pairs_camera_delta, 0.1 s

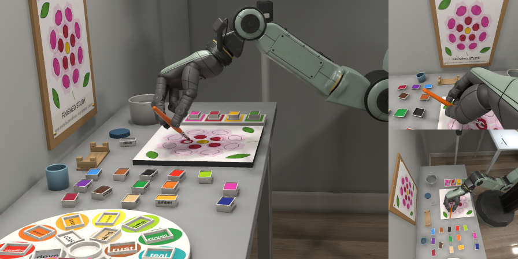R -50 -22 1247, -20 94 -28, -88 -5 47, 6, tips 20 42 149, 31 66 150, 8 69 150, -14 52 68. Camera 425, -5 -96 -29

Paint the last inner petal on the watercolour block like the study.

position x=-2 y=+3 z=-9 rotation rx=-0.1 ry=-0.1 rz=-0.1 grip=-6 thumb thumb_x=+4 thumb_y=+18 thumb_z=-6 index index_x=-3 index_y=-12 index_z=-5 middle middle_x=+0 middle_y=-5 middle_z=-2 ring ring_x=+0 ring_y=+0 ring_z=+0
